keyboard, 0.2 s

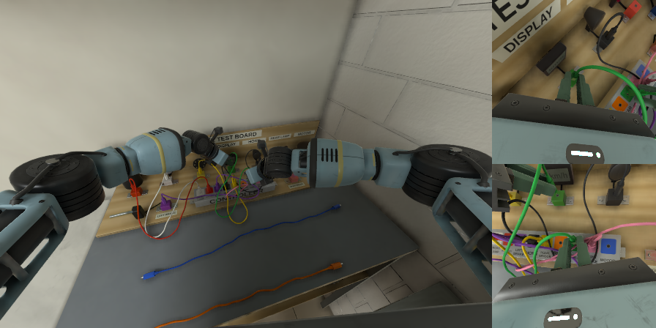R 23 446 454, -33 78 53, 86 1 52, 12. L -74 450 548, 43 78 45, 72 0 -69, 12. Base. Head -4 40. Camera 522, 0 64 77, 100 0 0

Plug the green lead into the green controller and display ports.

R> d4 r1 s7 x12 L> x12
